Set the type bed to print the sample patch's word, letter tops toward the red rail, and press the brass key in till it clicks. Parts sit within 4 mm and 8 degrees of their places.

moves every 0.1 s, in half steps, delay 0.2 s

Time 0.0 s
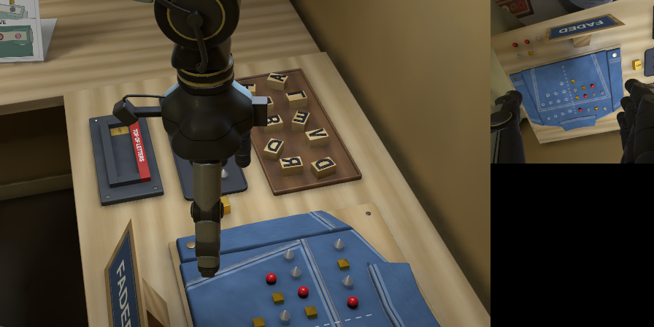C541 R483657408500600500506500600152t500408676i530590678m500590678r470590678e387524416

hold
Ri500503499r500503499
Ri500513494r500513494
Ri500520490r500520490
Ri500527483r500527483
Ri500521485r500521485
Ri500514489r500514489
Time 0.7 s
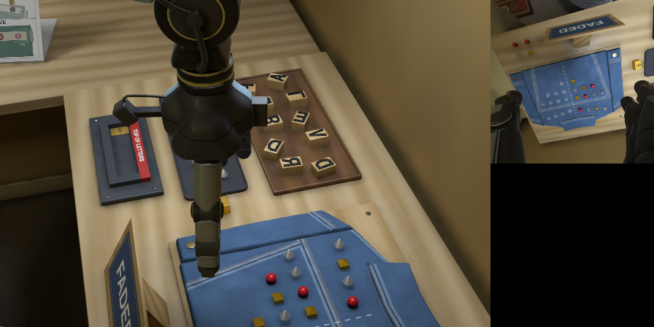C541 R483657408500600500506500600152t500407676i530610668m500590678r470610668e387524416

Ri500507494r500507494
hold
hold
R502506516500494500500t500504500m500497500
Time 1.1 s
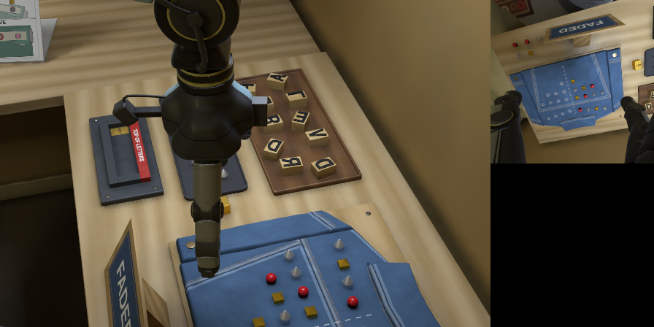C541 R483657408500600500506500600152t500407676i530624657m500590678r470624657e387524416

R504514542500488500500t500507500m500493500
R507524576500478500500t500510500m500490500
R509532602500468500500t500510499m500490499
R511538618500462500500t500510499m500490499
R511540622500462500500t500508500m500490500
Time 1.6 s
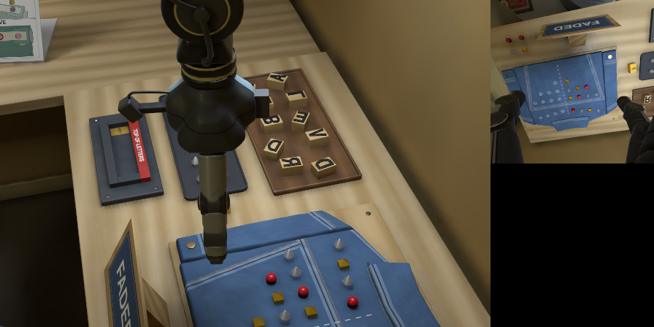C541 R484661419500600500494500600141t500416676i530624657m500581679r470624657e391525418

R511540624500462500500t500507500m500490500
R511540622500462500500t500506500m500489500
R511540624502462500500t500507500m500489500
R511540624502462500500t500507500m500489500
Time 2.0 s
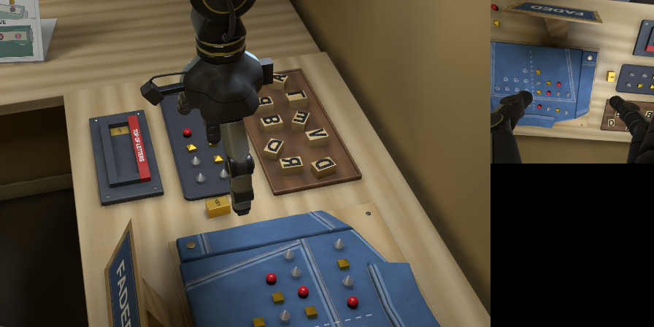C541 R487669444500600499467501594119t500426676i530624657m500568678r470624657e401529423

R511540622502462500500t500508500m500489500
R513538624502462498500t500508500m500489500
R513538624502462498500t500509499m500489500
R511540624500462498500t500509499m500488500
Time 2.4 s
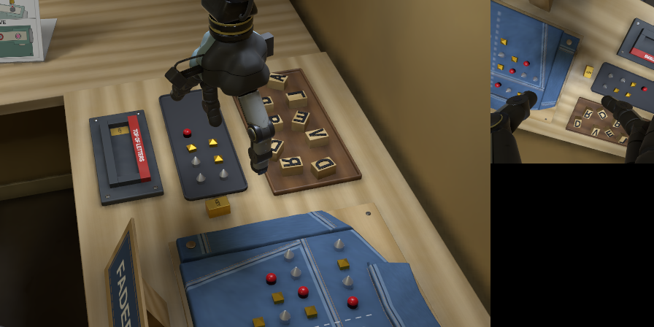C541 R489677470500600499443500582097t500434676i530624657m500554678r470624657e413535429

R511540622500460500500t500509500m500488500
R511540622502460500500t500509500m500489500
R511540622502462500500t500509500m500495500
R511540622502462498500t500510500m500496500
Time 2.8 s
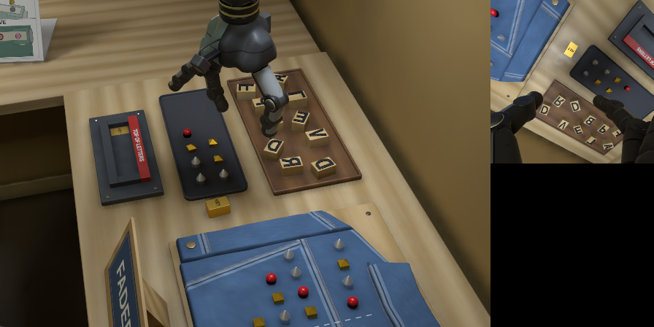C541 R492686495500600499422500562074t500443676i530624657m500540678r470624657e426545439

R511540624500462498500t500511500
R513538622500462498500t500512500
R513540622502462498500t500501500m500498500
R511540620502464500500t500508499i500497503m500485497r500497503
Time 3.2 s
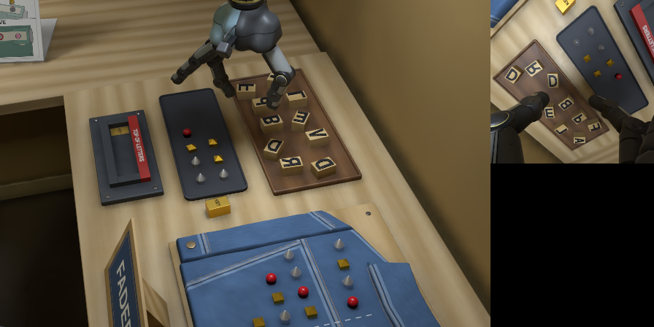C541 R495694521500600499408500539057t500455676i530624657m500535678r470624657e438557452

R509540614502464500500t500502500i500501500m500499500r500501500
R511540610502466498500t500505500
R507538584502474498500i500501499m500507501r500501499
R504536548500486498500
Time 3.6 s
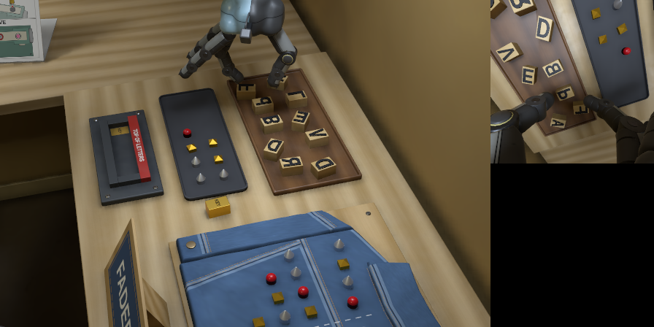C541 R497702545499600499401499513045t500460676i530625657m500529677r470625657e446571467

R502528518502494498500
R502516506502498498500t500501500i500502498r500502498
hold
R500500500
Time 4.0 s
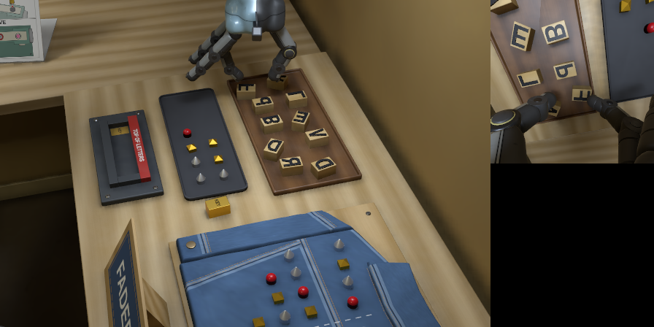C541 R498709555500600500400500503048t500463676i530623659m500534678r470623659e449577472

hold
hold
R498500500
R486508504
R474516508500498500500
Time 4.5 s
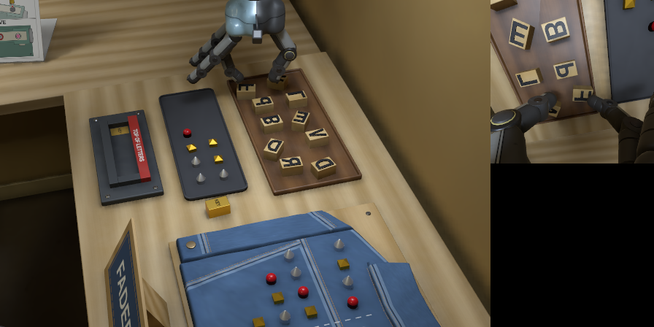C541 R498710555500600500400500503048t500463676i530623659m500534678r470623659e449577472

R472524508
R480528506
R490530502
R496526500
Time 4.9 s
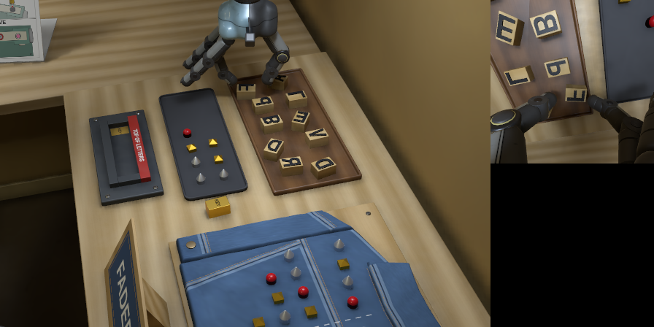C541 R494713556500600499400500502048t500463676i530623659m500534678r470623659e448578474

R498516498
hold
hold
hold
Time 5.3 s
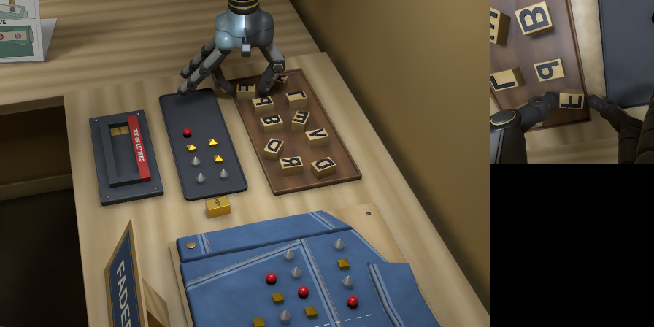C541 R493718556500600500400500502048t500463676i530623659m500534678r470623659e449580475

R500498500t500503500i500502498m500497500r500502498
R500496500500498500500t500505500m500495500
hold
R500498500500502500500t500505500m500496500e504504494
Rt500504500m500496500e504504494
Rt500504500m500496500
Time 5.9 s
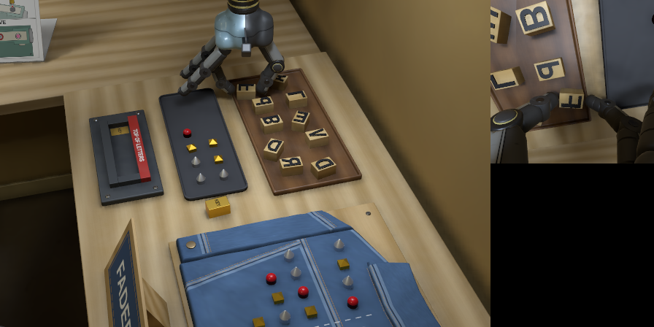C541 R493717557500600500400500501039t500467676i530622660m500530678r470622660e449580475

Rt500499500m500500501
R500496500t500504499i500502498m500494498r500502498
R500480500t500508498i500498502m500487496r500498502
R498458496500504500500t500512497i500494505m500483494r500494505
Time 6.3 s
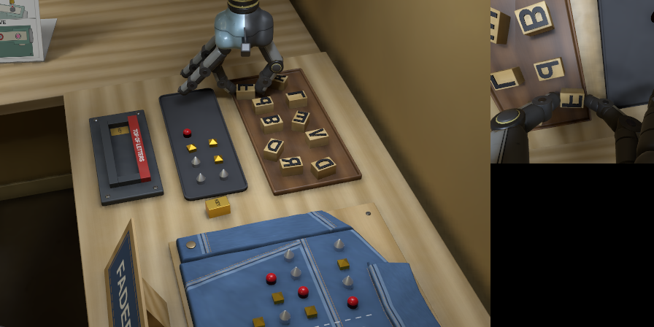C541 R493717557500600500400500503036t500469676i530622660m500528678r470622660e449580474

R484438482500522500500i500492506r500492506
R468430466500546500500t500512497i500491506m500483495r500492506
R452444448500570500500i500493505r500493505
R442468436500586500500i500492505r500492505
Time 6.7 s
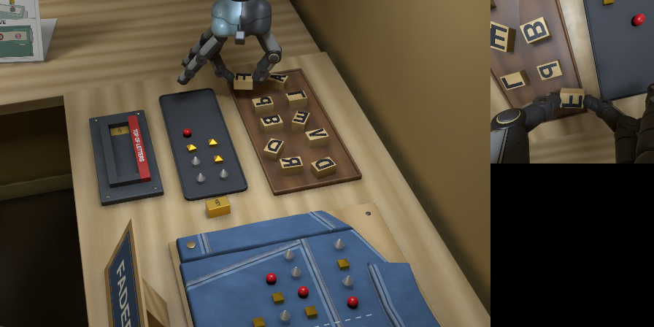C541 R490706553501600500402501519033t500471676i530613667m500526677r470613666e444570471

R438488432500594502500i500492505
R436494432500594502500r500495503
R438498432498594502500i500494503r500494503
R438500430498594502500
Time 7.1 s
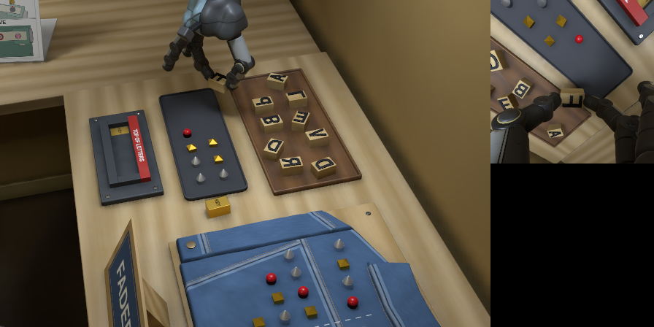C541 R478702540501600500433500574033t500471676i530604672m500527678r470606671e432553469

R438500430498594502500i500496502r500495502
R436500430500594502500i500496502r500495502
R436498432500594500500i500496502r500495502
R438500432498594500500
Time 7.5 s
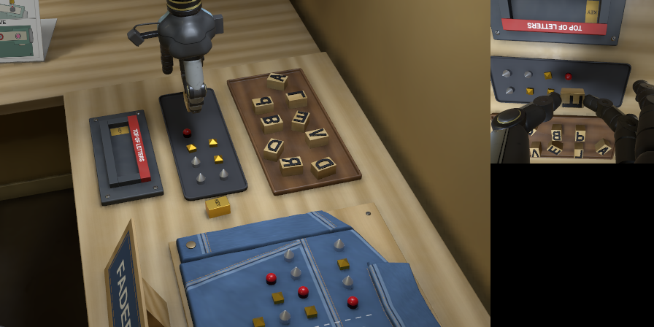C541 R465702526500600500494500600032t500471676i530599675m500527678r470599674e419542470

R438498432498594502500
R438500432498594502500
R438500432498592502500
R438502434498590500500
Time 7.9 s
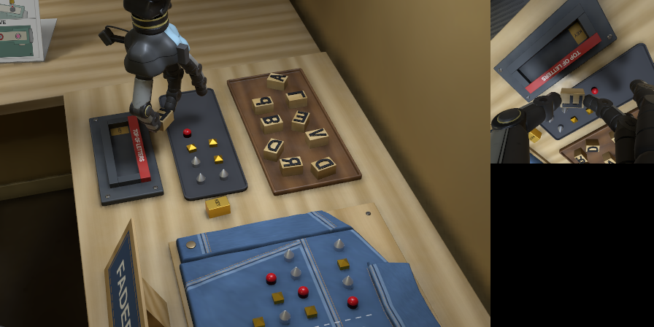C541 R452702511500600500559500581032t500471676i530597676m500527678r470596676e407534472

R442508436500588500500
R448516442500578500500
R468528464498550502500
R488536486498520502500
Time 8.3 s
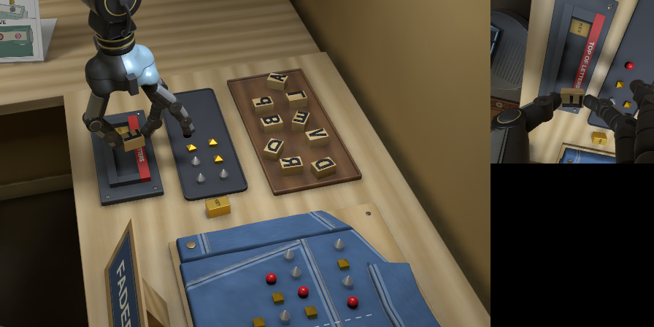C541 R440704498501600500595499531032t500471676i530596676m500527678r470596676e399529473

R498532498
R500518500
hold
R500500500
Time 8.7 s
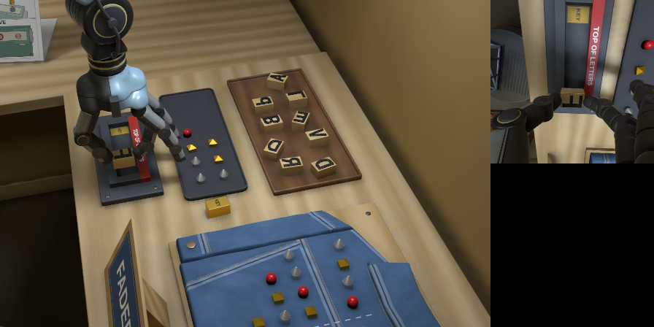C541 R438710496500600500597500523032t500471676i530596676m500527678r470596676e403532476

hold
hold
hold
R504504500
R506510498
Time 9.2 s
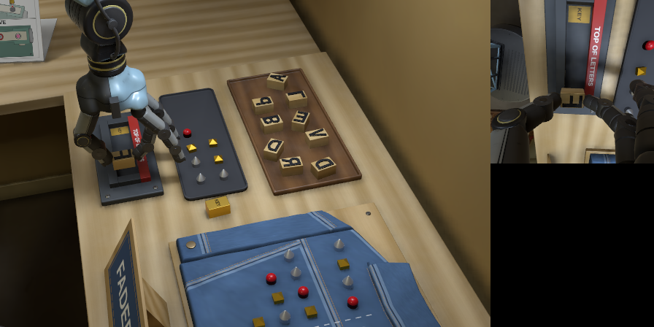C541 R438710496500600500597500523032t500471676i530596676m500527678r470596676e403532476

R506512498
R504512500
R500510500
R500510500
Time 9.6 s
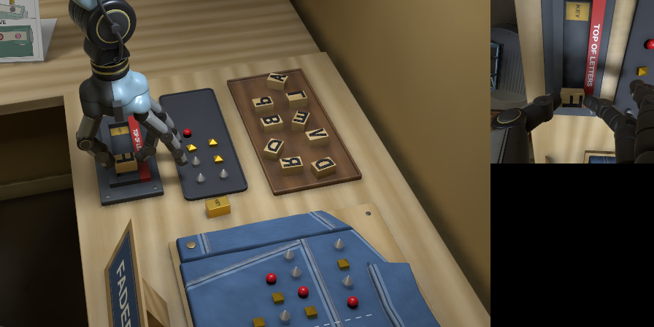C541 R439712496500600500597500523032t500471676i530596676m500527678r470596676e405534477

R500508500
R500506500
R500504498
R500504496
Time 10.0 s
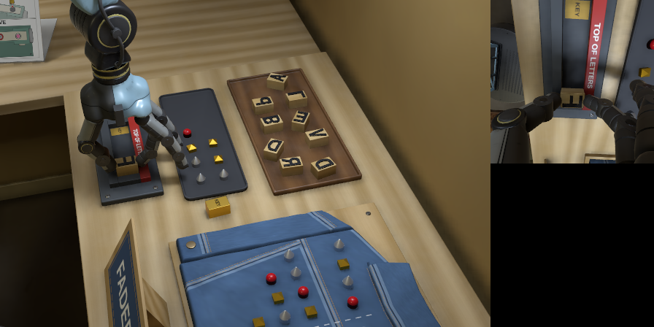C541 R439714496500600500597500523032t500471676i530596676m500527678r470596676e406535478

hold
hold
hold
Rt500506499i500499500m500491498
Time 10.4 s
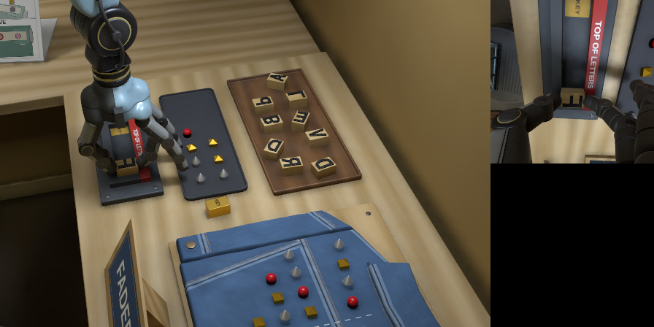C541 R439714496500600500597500523032t500471676i530596676m500527678r470596676e407536478

Rt500499500i500499500m500499500
Ri500501500m500501500
Ri500501500
Rt500499500m500501500
hold
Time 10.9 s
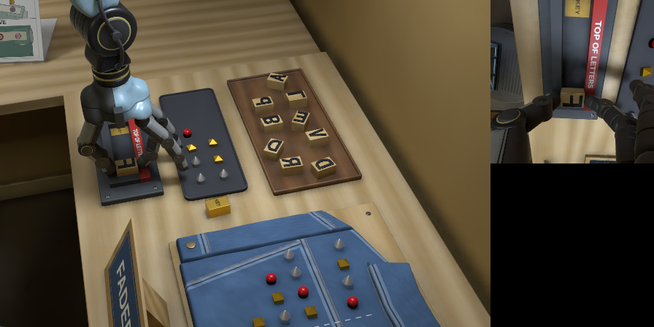C541 R439714496500600500597500523036t500469676i530597676m500529678r470596676e407536478

Rt500495500i500502499m500505500r500502499
Rt500494500i500514492m500507500r500514492
Ri500520487m500507500r500517491
R502492500i500520486m500505500r500516490
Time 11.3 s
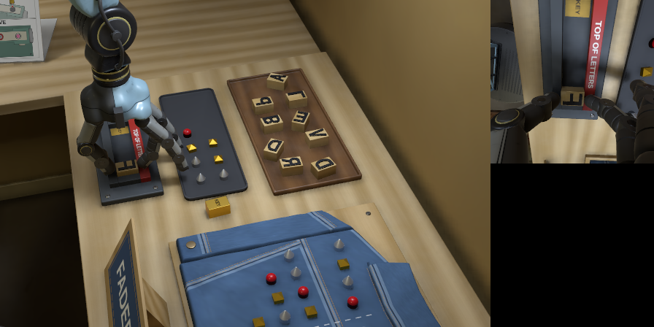C541 R439714496500600500597500523043t500466676i530601674m500532678r470599674e407536478

R504470502500502500500i500515489m500504500r500514490
R514452514500504500500i500509493m500501500r500512491
R540448540500510500500i500505496m500498500r500509493
R566456564500516500500r500505496
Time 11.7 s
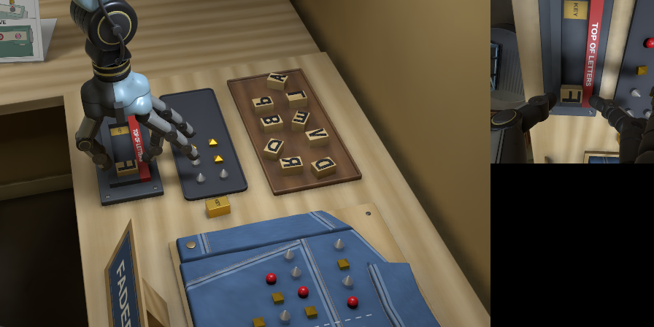C541 R440709497500600500598500522051t500463676i530622659m500537678r470620661e403532476

R581472581500520500500
R585484587500520500500
R589494589500522500500
R589498591500522500500
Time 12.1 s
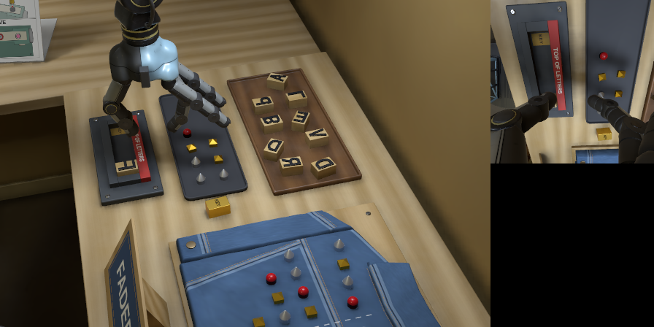C541 R456702512500600500600500509049t500463676i530624657m500535678r470625657e403535482

R589500589500520498500
R589500589502520498500
R589500589502522498500
R589500587502522498500
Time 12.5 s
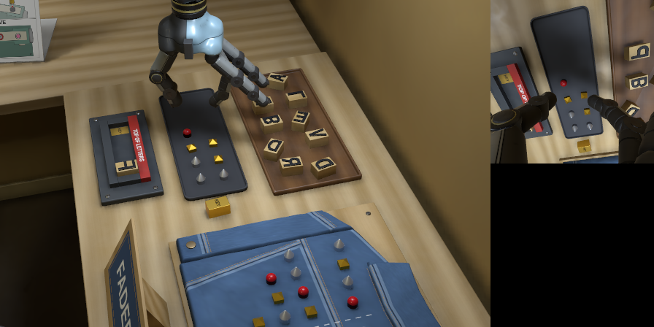C541 R474702530499600499600501494049t500463676i530624657m500535678r470625657e411544493

R587502589500522498500
R587502587500520498500
R587504585502520498500
R581508581502520498500
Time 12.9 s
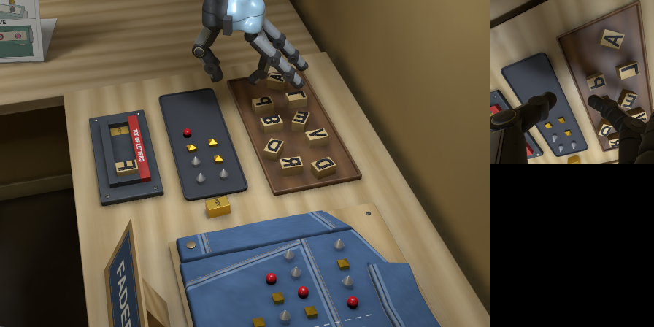C541 R493702548499600499598500478049t500463676i530624657m500535678r470625657e418557504

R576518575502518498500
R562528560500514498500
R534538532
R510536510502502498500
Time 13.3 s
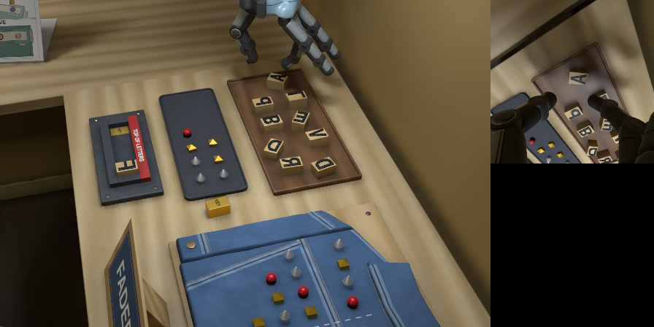C541 R508705564499600499594500466049t500463676i530624657m500535678r470625657e426574513

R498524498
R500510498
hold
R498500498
